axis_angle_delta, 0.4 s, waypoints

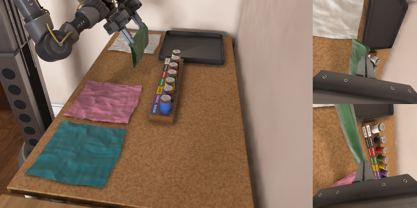R 466 -91 164, 57 -11 -81, 80 -15 58, 2. L 498 87 166, 56 -11 -82, 80 -16 57, 2. Base. Camera 602 -1211 677, -2 80 -61, 100 2 0

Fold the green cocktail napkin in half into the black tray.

right position: 4.8 3.9 0.5; rotation: 0.11 0.28 -0.95 1.9; gripper: 0.0
left position: 5.6 3.8 0.5; rotation: 0.05 0.11 -0.99 1.8; gripper: 0.0
base: 0.0 0.0 0.0
